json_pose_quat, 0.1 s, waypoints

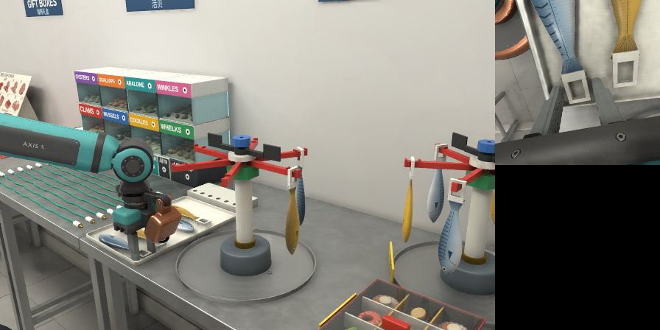R 435 -108 17, 0 0 -100, 90 44 -1, 36. Base. Camera 239 -1063 528, 42 85 -31, 89 -45 -3
{"arm": {"position": [0.435, -0.108, 0.017], "rotation": [0.001, -0.528, -0.849, 0.003], "gripper": 0.036}, "base": [0.000, 0.000, 0.000]}

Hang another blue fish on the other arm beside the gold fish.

{"arm": {"position": [0.435, -0.108, 0.016], "gripper": 0.033}}
